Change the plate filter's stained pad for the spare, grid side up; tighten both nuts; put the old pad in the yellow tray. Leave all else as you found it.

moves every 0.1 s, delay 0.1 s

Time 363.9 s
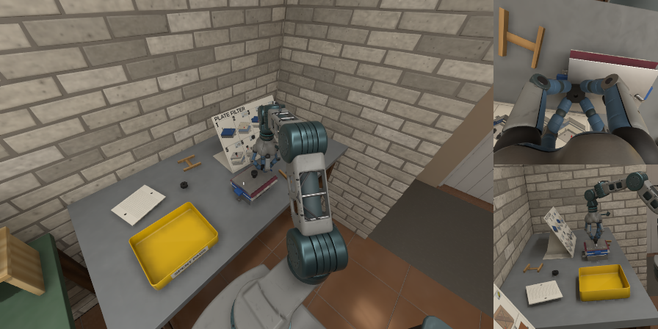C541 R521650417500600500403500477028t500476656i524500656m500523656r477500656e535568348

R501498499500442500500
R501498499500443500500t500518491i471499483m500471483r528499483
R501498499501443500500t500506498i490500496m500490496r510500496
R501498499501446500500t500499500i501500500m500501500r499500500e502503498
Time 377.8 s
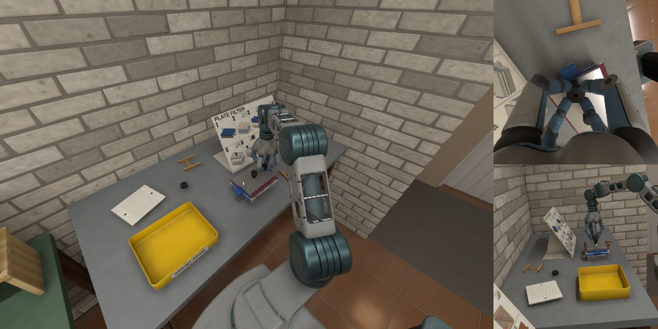C541 R521649418500600500464500407029t500476656i524500657m500524657r476500657e535569348

Rt500496500i505500500m500505500r495500500
R500500500t500493500i508500500m500508500r492500500
Rt500492500
R500500500500502500500t500495500i504500500
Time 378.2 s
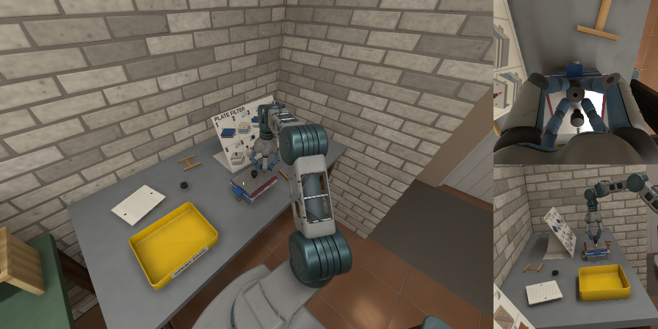C541 R521649417500600500493500400039t500471657i529500657m500529657r471500657e535569348

R500499500500519500500
R500497500500541500500t500501500
R500498500500554500500e500499499
R499499500500557500500t500500501
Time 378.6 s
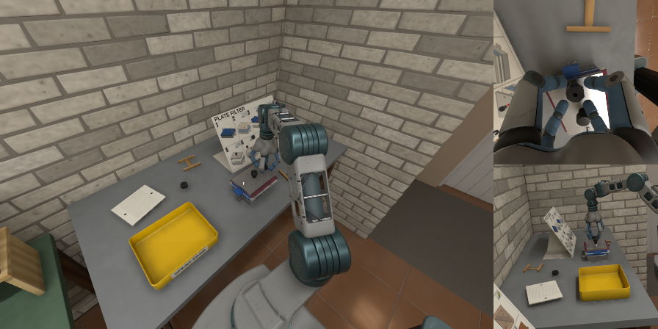C541 R521648417500600500464500407048t500466657i533500657m500533657r466500657e535568348

R500500500500557500500t500500501
R500500500500557500500e500499500
R500500500500557500500
R500499500500557500500
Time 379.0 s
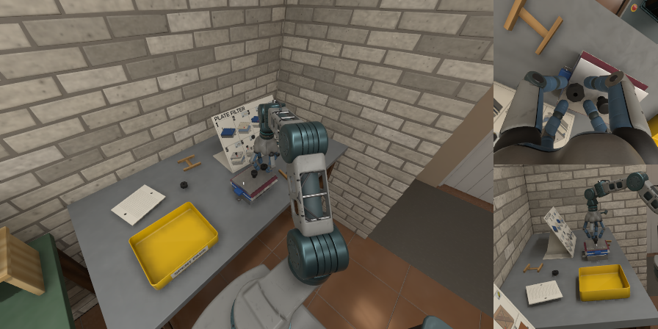C541 R521648417500600500406500465048t500466658i533500657m500534657r466500657e535568348

R500500501500557500500
R499500500500557500500e499499501
R500500499500557500500
R500500500500557500500
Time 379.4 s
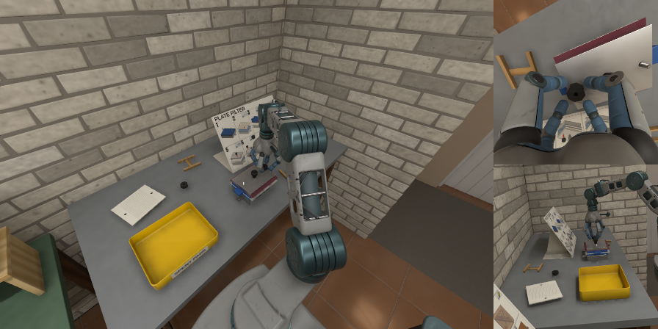C541 R521648417500600500412500548048t500467658i533500657m500534657r466500657e534567348

R500500501500557501500
R500500500500557501500e501500501
R500499499500557500500
R500499500500557500500
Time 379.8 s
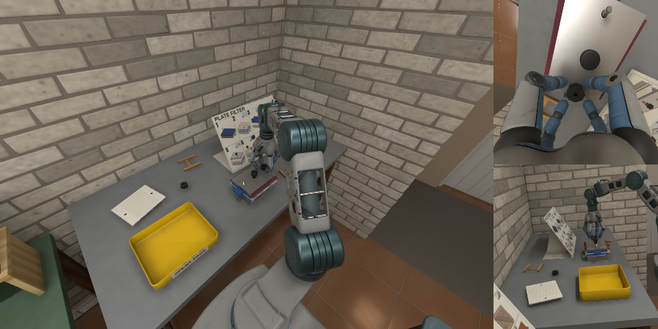C541 R521648417500600500478500598048t500467658i533500657m500534657r466500657e534566348

R499500500500557500500
R501500500500557500500
R500500500500557500500e499499500
R500500500500557500500
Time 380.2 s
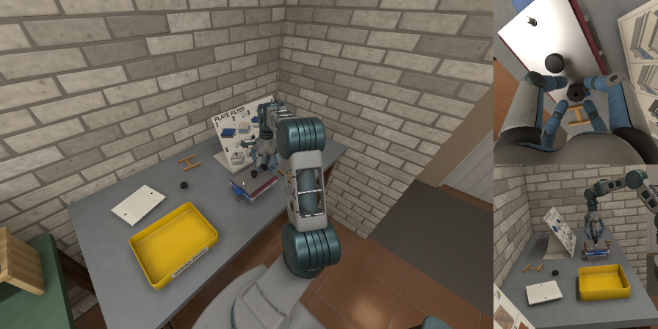C541 R521648418501600500559500581048t500467658i533500657m500534657r466500657e533565349

R500501500501557500500
R500502500501556500500t500504500i497500500m500497500r503500500
R500502499500543500500t500512500i489500500m500489500r512500500e501501500
R500501500500526501500
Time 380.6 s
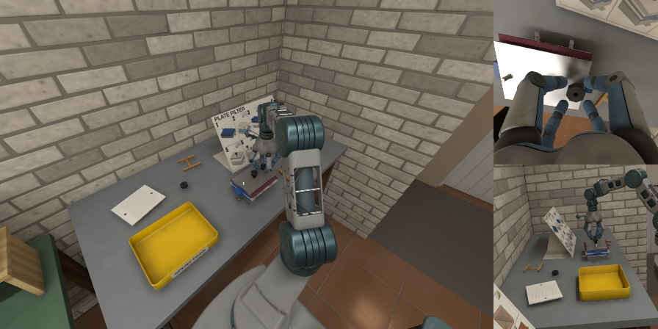C541 R521648418501600500600499509047t500467658i533500657m500533657r467500657e532564349

R501500500500512501500t500506499i494500500m500491500r506500500
R500500500500504500500t500502499i499500500m500500501r502500500
Rt500510495i487500494m500488494r512500494
Rt500520491i473500486m500474486r526500486
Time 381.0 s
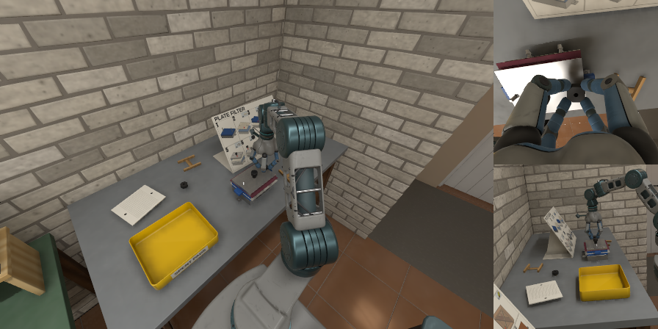C541 R521649418500600500599500485032t500475658i526500658m500526658r474500658e533564349

Rt500526485i464500477m500464477r535500477
Rt500526485i463500476m500464476r536500476
Rr535500477
R501499500t500526485i462500475m500462475r537500476
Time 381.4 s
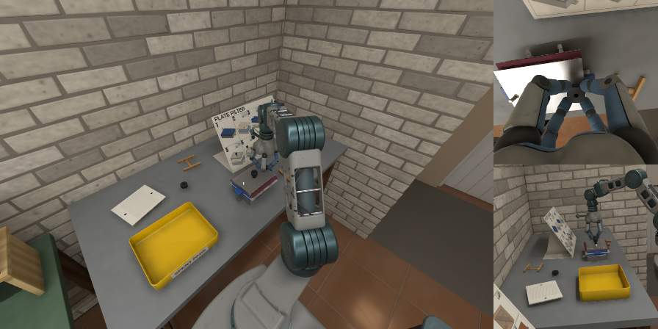C541 R521649417500600500599500485028t500477657i524500657m500524657r477500657e533564349

Rt500527484i462500474m500462474r538500475
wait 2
R501499500500476500500
R501498500500451500500
R501498500500440500500
R501498500500439500500
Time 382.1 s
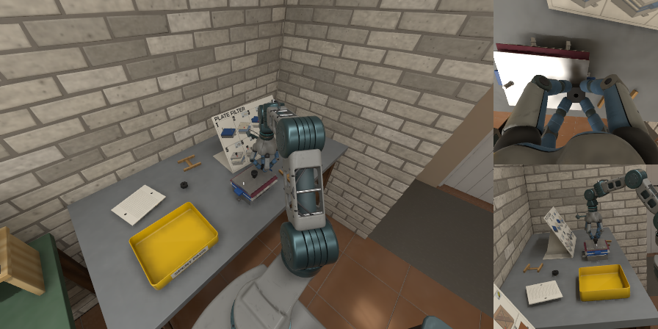C541 R521649417500600500598500520028t500477657i524500657m500524657r477500657e533564349

R501498500500439500500
R501498500500440500500e503504499
R500497500500440500500
R500497500500440500500
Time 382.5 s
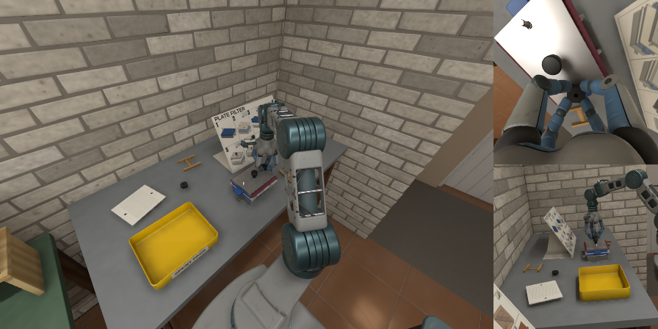C541 R521649417500600500546500589028t500477657i524500657m500524657r477500656e534565349

R500497500500439500500
R500497500500439500500e502503500
R500497500500440500500
R500496500500440500500
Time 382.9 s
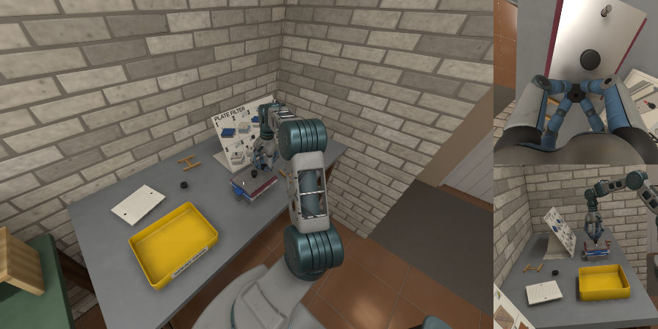C541 R521649417500600500459500591028t500477657i524500657m500524657r477500657e534566348

R500496500501440499500
R500496499501440500500e502503498
R500496499500440500500t500527485i461500474m501461473e502504499
R500496499500439499500e500502499
